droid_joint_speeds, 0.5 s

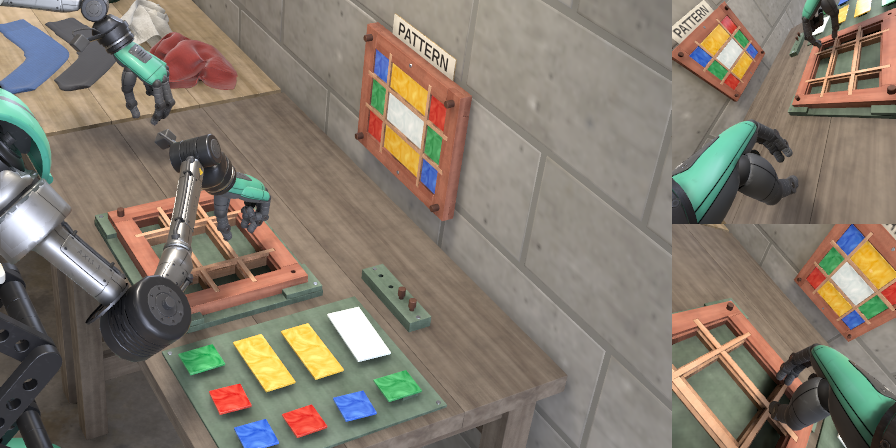R joints 41 33 -54 113 25 -78 42, 479 -50 81, 0 0 -100, 96 29 0, 31, tips 15 24 125, 23 69 126, 6 69 126, -10 41 66, -22 40 59. L joints 24 80 -29 108 95 -51 -30, 453 323 116, 0 0 -100, -70 71 0, 26, tips 15 -26 125, 24 -67 126, 7 -67 125, -10 -40 66, -22 -39 59. Torso joints 289. Base. Camera -173 -1449 1159, 43 71 -57, 88 -48 7

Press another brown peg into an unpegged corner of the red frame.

[0.14, 0.09, 0.20, -0.50, 0.23, 0.23, -0.25, 0.68, 0.000, 0.000, 0.000, 0.000, 0.000, 0.000, 0.000, 0.000, 0.000, 0.000, 0.000, 0.000, 0.000, 0.000, 0.000, 0.00, 0.00, 0.00, 0.00, 0.00, 0.00, 0.00, 0.73, 0.000, 0.000, 0.000, 0.000, 0.000, 0.000, 0.000, 0.000, 0.000, 0.000, 0.000, 0.000, 0.000, 0.000, 0.000, 0.000, 0.000, 0.000, 0.000]
